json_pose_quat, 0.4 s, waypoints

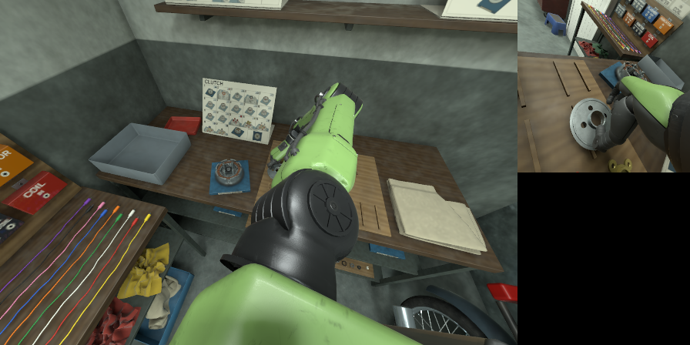R 209 -597 54, 0 0 -100, 69 73 0, 31, tips 16 15 108, 16 79 109, 6 43 74, -10 40 66. Base. Head -66 52. Camera 80 -68 698, 25 -56 -79, -91 -41 0
{"arm": {"position": [0.209, -0.597, 0.054], "rotation": [0.000, -0.370, -0.929, 0.000], "gripper": 0.031, "thumb": [0.016, 0.015, 0.108], "index": [0.016, 0.079, 0.109], "middle": [0.006, 0.043, 0.074], "ring": [-0.010, 0.040, 0.066]}, "base": [0.000, 0.000, 0.000], "head": [-1.153, 0.909]}

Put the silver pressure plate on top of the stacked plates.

{"arm": {"position": [0.209, -0.598, 0.036], "thumb": [0.015, 0.015, 0.108], "index": [0.015, 0.079, 0.109], "middle": [0.006, 0.043, 0.075]}}
